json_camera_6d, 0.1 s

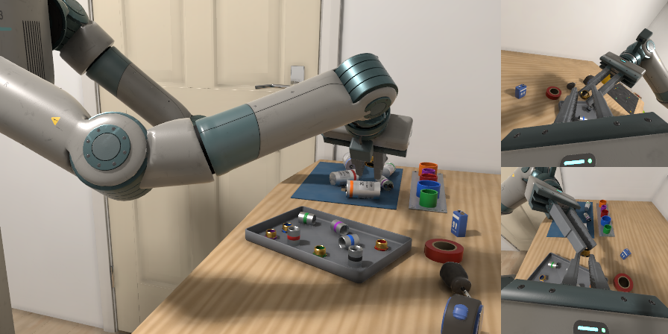R 214 3 878, 24 43 87, 92 20 -35, 21. L 223 -25 894, 27 49 -83, -73 -46 -51, 34. Camera 376, 0 -96 -27
{"right": {"position": [0.214, 0.003, 0.878], "rotation": [0.321, -0.883, 0.343, 0.916, 0.197, -0.350], "gripper": 0.021}, "left": {"position": [0.223, -0.025, 0.894], "rotation": [0.630, -0.741, -0.234, -0.729, -0.460, -0.507], "gripper": 0.034}}

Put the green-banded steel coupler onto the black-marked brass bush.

{"right": {"position": [0.214, 0.003, 0.878], "rotation": [0.320, -0.883, 0.343, 0.916, 0.195, -0.351], "gripper": 0.000}, "left": {"position": [0.220, -0.048, 0.921], "rotation": [0.631, -0.738, -0.239, -0.724, -0.449, -0.524], "gripper": 0.034}}
